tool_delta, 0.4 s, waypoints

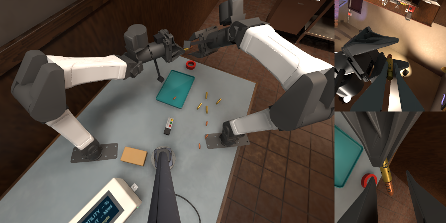R 93 393 516, -45 65 62, -30 -76 58, 44. L 61 389 488, 89 1 46, -46 10 88, 9. Camera 626, 0 88 47, 100 0 0

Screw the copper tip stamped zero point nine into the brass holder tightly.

R501498499474499498493 L502501500502501400491
